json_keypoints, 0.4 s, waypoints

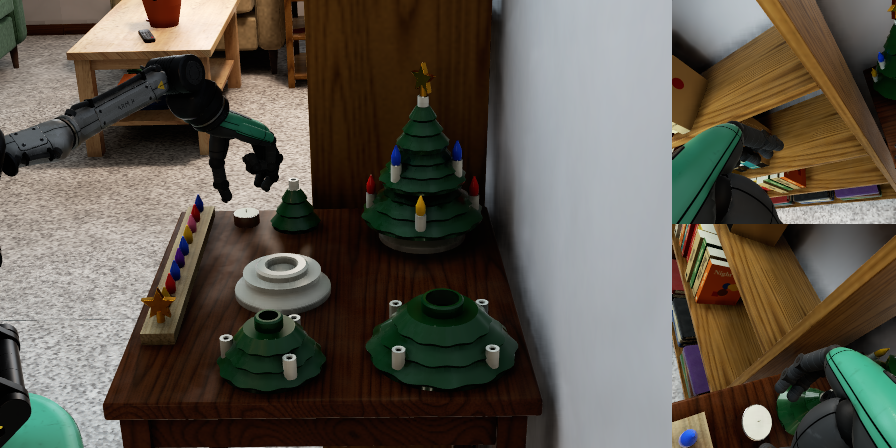R 505 -238 61, 1 0 -100, 94 34 1, 48, tips 15 15 124, 23 78 125, 6 79 125, -10 41 66, -21 39 60. L 490 -84 323, 0 0 -100, -100 0 0, 96, tips 15 12 123, 21 -106 124, 4 -106 125, -13 -107 122, -28 -104 102. Camera 169 -1526 605, 31 85 -42, 93 -36 -3
{"right": {"points": [503.1, -238.5, 181.0, 472.5, -249.5, 60.6, 536.8, -226.6, 61.5], "thumb": [14.9, 15.3, 124.2], "index": [23.5, 78.4, 125.1], "middle": [5.9, 78.6, 125.2], "ring": [-10.1, 40.6, 66.3], "little": [-21.4, 39.1, 60.0]}, "left": {"points": [490.2, -84.5, 442.8, 432.1, -84.5, 322.9, 548.1, -84.4, 322.8], "thumb": [15.1, 12.0, 123.1], "index": [21.1, -105.7, 124.2], "middle": [4.0, -106.2, 125.3], "ring": [-12.5, -106.9, 121.6], "little": [-28.1, -104.4, 102.2]}}

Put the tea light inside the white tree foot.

{"right": {"points": [503.6, -233.6, 141.8, 472.6, -245.4, 21.5, 536.8, -222.4, 22.0], "thumb": [15.1, 15.7, 124.3], "index": [23.5, 78.0, 125.2], "middle": [5.9, 78.3, 125.3], "ring": [-10.2, 40.8, 66.3], "little": [-21.6, 39.1, 59.8]}, "left": {"points": [490.3, -84.4, 442.8, 432.2, -84.4, 322.8, 548.2, -84.3, 322.7]}}
